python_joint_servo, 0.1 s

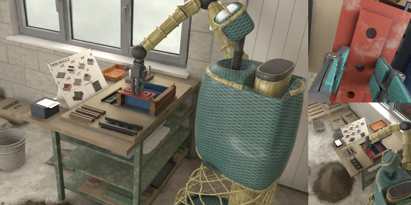R joints 143 11 41 114 -42 -50 49, 610 30 912, 0 0 -100, 20 -98 0, 45. Torso joints 487. Base. Camera -481 1338 1654, 54 -72 -43, -79 -61 5
arm.servo_j([2.498, 0.190, 0.723, 1.995, -0.728, -0.868, 0.861])
arm.gripper.move(0.045)
torso.move(0.487)
base.move(0.000, 0.000, 0.000)

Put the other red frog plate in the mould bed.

arm.servo_j([2.498, 0.262, 0.670, 1.996, -0.762, -0.889, 0.800])
arm.gripper.move(0.036)
torso.move(0.486)
